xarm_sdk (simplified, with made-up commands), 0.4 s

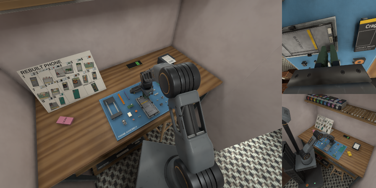R 498 224 39, 0 0 -100, 76 65 0, 11. Base. Head 10 53. Camera 13 178 696, 60 10 -80, 17 -99 0
arm.set_servo_cartesian([497.9, 224.3, 39.2, -180.0, 0.2, 130.9])
arm.set_gripper_position(98)
base.move(0.0, 0.0, 0.0)
head.move(9.6, 52.7)

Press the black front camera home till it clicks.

arm.set_servo_cartesian([496.9, 224.4, 25.9, -179.8, 0.2, 130.9])
arm.set_gripper_position(99)
